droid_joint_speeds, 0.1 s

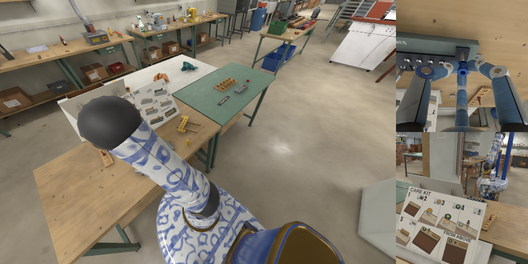R joints -31 26 -28 130 47 19 -104, 458 54 80, 23 6 -97, 37 92 15, 15, tips 0 -15 146, 14 9 146, -12 7 147. Torso joints 591. Base. Camera -8 94 761, 44 -48 -76, -74 -68 0

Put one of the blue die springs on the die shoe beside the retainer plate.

[0.35, 0.16, 0.42, 0.02, 0.32, -0.25, -0.33, 1.00, 0.000, 0.000, 0.000, 0.000, 0.000, 0.000, 0.000, 0.000, 0.000, 0.000, 0.000, 0.000, 0.00]
